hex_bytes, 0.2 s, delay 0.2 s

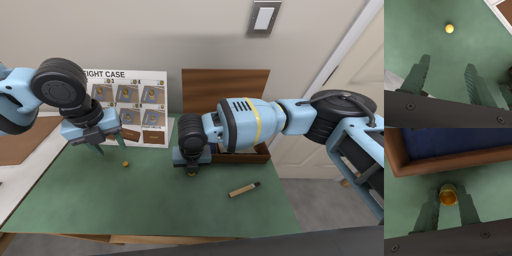R -1 458 224, 0 100 1, 100 0 5, 25. L -235 334 232, 0 100 0, 90 0 43, 50. Base. Camera 485, 0 73 69, 100 0 0

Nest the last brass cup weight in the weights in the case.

85A82863F800800800FEE8008008008008008008AA800800800
